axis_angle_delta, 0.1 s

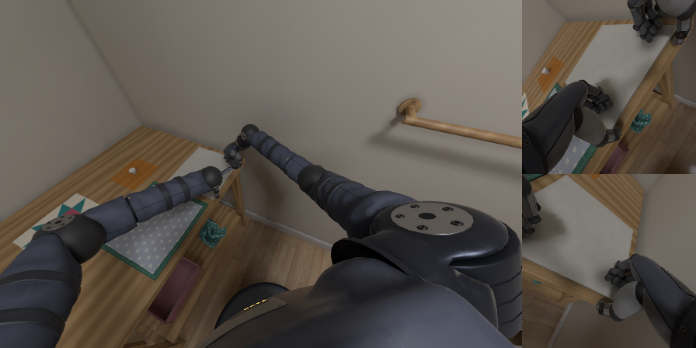R 684 -194 779, -6 -4 -100, 83 55 -7, 41, tips 15 19 124, 20 75 126, 4 75 126, -13 75 121, -27 77 109. L 570 -50 779, -7 -2 -100, -98 -21 7, 40, tips 15 -19 124, 20 -75 125, 4 -74 125, -13 -75 122, -27 -77 109. Base. Camera 117 -35 1405, 56 -30 -78, -47 -88 0

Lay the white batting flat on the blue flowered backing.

right position: -1.8 -1.6 -0.5; rotation: 0.57 -0.81 0.15 3.4; gripper: 4.0; thumb: 0.0 0.0 0.0; index: 0.0 -0.2 0.0; middle: 0.0 -0.1 -0.1; little: 0.0 0.0 0.0
left position: -1.9 -1.4 -0.4; rotation: 0.29 -0.95 0.14 3.6; gripper: 4.0; thumb: 0.0 0.0 0.0; index: 0.1 0.1 0.0; middle: 0.0 0.0 0.0; little: 0.0 0.0 0.0
base: 0.0 0.0 0.0
